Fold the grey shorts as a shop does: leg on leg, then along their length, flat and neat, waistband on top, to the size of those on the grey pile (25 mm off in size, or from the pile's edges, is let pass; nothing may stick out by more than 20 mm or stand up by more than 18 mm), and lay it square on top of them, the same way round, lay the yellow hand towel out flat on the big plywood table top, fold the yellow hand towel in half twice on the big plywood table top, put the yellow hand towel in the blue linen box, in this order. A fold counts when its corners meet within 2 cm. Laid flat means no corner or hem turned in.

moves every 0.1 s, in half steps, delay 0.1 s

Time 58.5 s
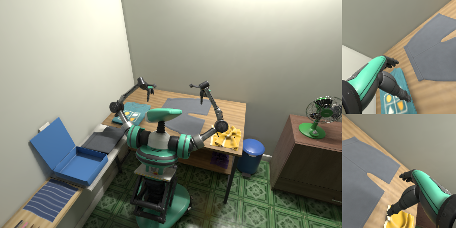C539 R559745601500600500530500595096t515488623i521606624m504606625r487607622l472604602e584756525 L448742615500600501469501405096t515512623i521394624m504394625r487393622l472396602e378752593

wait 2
R500502500 L500502500
Re503494494 Le493494496
Re504488487 Le489490495
Re504484484 Le486486492
R500504500e504486484 L499502499e484486491
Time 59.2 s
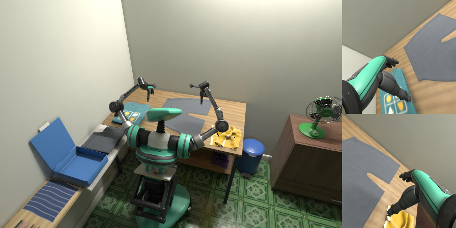C539 R559745601500600500530500595096t515488623i521606624m504606625r487607622l472604602e585754523 L448742615500600501469501405096t515512623i521394624m504394625r487393622l472396602e376750592

Re504482482 Le483484489
Re504478479 Le481480488
Re504474476 L500502500e480476484
Re505472474 Le478474482
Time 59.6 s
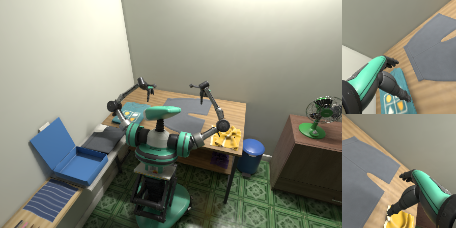C539 R559745601500600500530500595096t515488623i521606624m504606625r487607622l472604602e585749519 L448743615500600501469501405096t515512623i521394624m504394625r487393622l472396602e372746589

Re504470473 Le478472482
Re502466472 Le480468481
Re502468474 Le480470481
Re502466474 Le480468481
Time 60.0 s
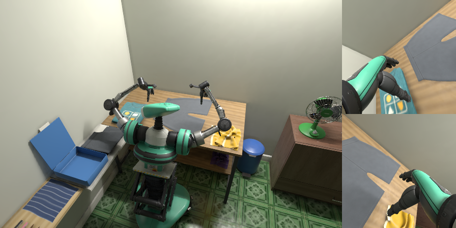C539 R559745601500600500530500595096t515488623i521606624m504606625r487607622l472604602e586742513 L448743615500600501469501405096t515512623i521394624m504394625r487393622l472396602e368739585

Re501464473 Le481466479
Re499464475 L500500497e483466481
Re499466477 Le484468482
Re498464479 Le484466482
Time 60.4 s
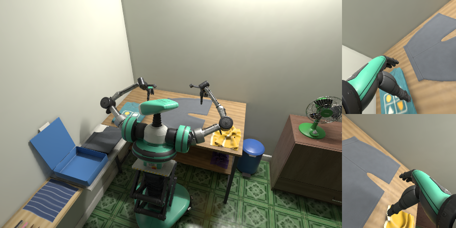C539 R559745601500600500530500595096t515488623i521606624m504606625r487607622l472604602e586734508 L448743615500600501469501405096t515512623i521394624m504394625r487393622l472396602e364732581

R501500499e498462479 Le485464481
Re498464479 L499500499e487466482
Re497466483 Le488468483
Re498470487 Le491472486
